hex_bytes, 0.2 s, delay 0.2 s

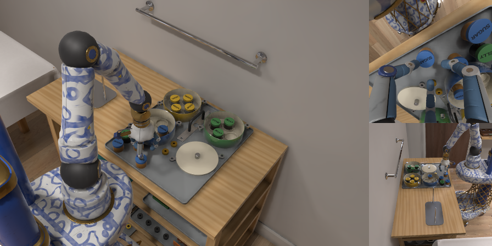R -98 1048 876, 1 100 1, 12 -1 99, 51, tips 0 -34 146, 29 17 147, -29 17 147. Base. Camera 1121, 4 71 70, 100 -5 0

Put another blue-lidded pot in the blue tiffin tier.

8037F68077F48117FDA3A800800800800800800800800800800800800
